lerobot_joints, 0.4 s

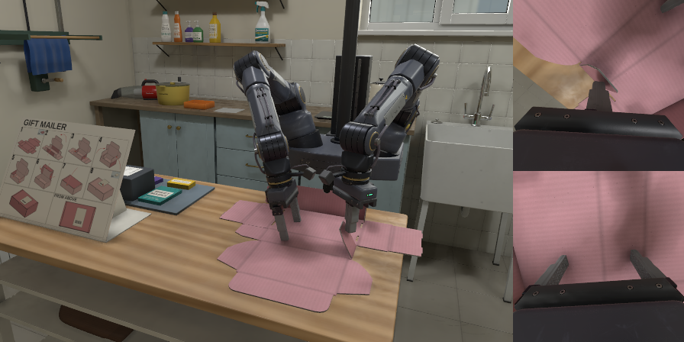R joints -5 68 12 68 -22 48 -66, 582 -10 17, 0 26 -97, 100 2 0, 108. L joints -2 62 6 62 -29 62 -24, 617 153 64, 0 0 -100, -70 -72 0, 0. Torso joints 580. Base. Camera 1515 272 498, -88 -36 -32, -39 92 1
{"right_j1.pos": -5.1, "right_j2.pos": 68.0, "right_j3.pos": 12.3, "right_j4.pos": 67.6, "right_j5.pos": -22.2, "right_j6.pos": 48.1, "right_j7.pos": -66.0, "right_grip.pos": 99, "left_j1.pos": -1.9, "left_j2.pos": 61.7, "left_j3.pos": 6.3, "left_j4.pos": 61.7, "left_j5.pos": -29.3, "left_j6.pos": 62.1, "left_j7.pos": -24.0, "left_grip.pos": 0, "t1.pos": 579.9, "forward.pos": 0.0, "left.pos": 0.0, "turn_left.pos": 0.0}

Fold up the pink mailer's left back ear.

{"right_j1.pos": -5.0, "right_j2.pos": 68.8, "right_j3.pos": 12.0, "right_j4.pos": 68.1, "right_j5.pos": -22.6, "right_j6.pos": 46.9, "right_j7.pos": -66.1, "right_grip.pos": 100, "left_j1.pos": -3.7, "left_j2.pos": 66.3, "left_j3.pos": 5.8, "left_j4.pos": 60.4, "left_j5.pos": -29.6, "left_j6.pos": 59.5, "left_j7.pos": -21.5, "left_grip.pos": 0, "t1.pos": 579.1, "forward.pos": 0.0, "left.pos": 0.1, "turn_left.pos": 0.0}
